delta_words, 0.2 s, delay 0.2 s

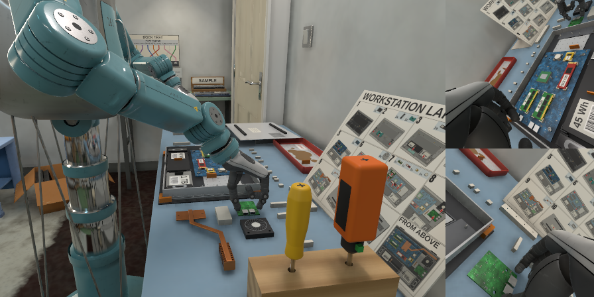R 61 328 618, -1 100 1, 99 1 14, 21, tips 15 21 124, 16 72 125, 6 43 74. L -122 239 1034, -1 100 0, -96 -1 28, 17, tips 17 -24 106, 17 -69 108, 6 -43 75. Base. Camera 348, 0 30 95, 100 0 0

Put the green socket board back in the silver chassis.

R down 11 tipaway 0 close 4t500504500i499497500m500500500 L right 0 open 1t500500500i500500499m500500500 B500500500
